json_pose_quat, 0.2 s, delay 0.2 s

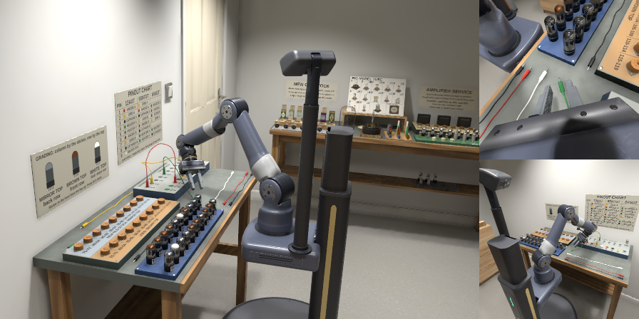R 425 -85 68, -44 55 -71, 73 68 7, 29. Base. Camera -168 1675 767, 21 -93 -29, -97 -23 3
{"arm": {"position": [0.425, -0.085, 0.068], "rotation": [0.335, -0.358, -0.853, -0.181], "gripper": 0.029}, "base": [0.000, 0.000, 0.000]}

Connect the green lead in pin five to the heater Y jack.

{"arm": {"position": [0.421, -0.079, 0.042], "rotation": [0.367, -0.403, -0.820, -0.172]}}
